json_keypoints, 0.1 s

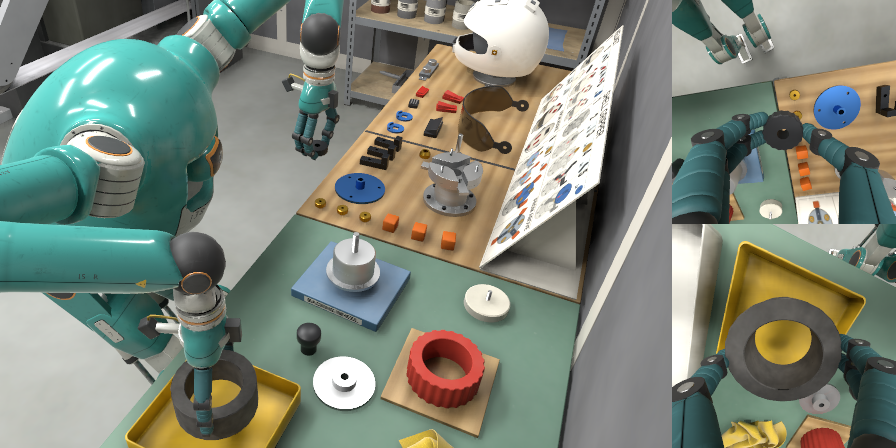R 310 -432 107, 1 1 -100, -17 99 1, 111, tips 0 -65 146, 12 62 147, -12 63 147. L 352 116 177, 0 1 -100, 45 89 1, 34, tips 0 26 145, 12 -25 146, -12 -25 146. Base. Camera 529 -891 800, -10 77 -63, 99 16 4
{"right": {"points": [308.9, -433.2, 227.0, 320.8, -496.1, 106.3, 298.4, -367.5, 107.7], "thumb": [0.0, -65.0, 145.8], "index": [11.5, 62.4, 147.0], "middle": [-11.5, 62.9, 146.9]}, "left": {"points": [352.0, 115.0, 297.0, 364.1, 140.7, 177.3, 339.9, 92.3, 176.7], "thumb": [0.0, 26.3, 145.3], "index": [11.5, -24.8, 146.4], "middle": [-11.5, -25.0, 146.3]}, "base": [0.0, 0.0, 0.000]}

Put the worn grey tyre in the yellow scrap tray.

{"right": {"points": [308.5, -433.1, 227.2, 319.4, -488.9, 106.7, 299.6, -374.9, 107.7], "thumb": [0.0, -39.4, 147.6], "index": [11.5, 40.0, 148.9], "middle": [-11.5, 40.5, 148.8]}, "left": {"points": [351.7, 114.9, 297.3, 360.5, 134.1, 177.5, 342.8, 98.7, 177.1], "thumb": [0.0, 3.1, 136.4], "index": [11.5, -6.6, 140.5], "middle": [-11.5, -6.7, 140.4]}, "base": [-0.2, 0.0, 0.000]}
